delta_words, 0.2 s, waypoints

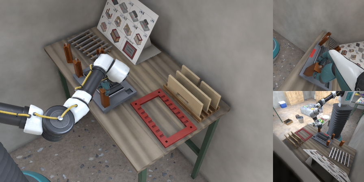R -146 941 817, -1 100 -1, -60 0 80, 25, tips 15 26 124, 24 66 126, 6 66 125, -10 42 56, -22 41 51. Base. Camera 1071, 0 76 65, 100 0 0

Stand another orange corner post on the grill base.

R down 2 close 14t502516495i499491498m500492498r500500500l501499500 B500500500
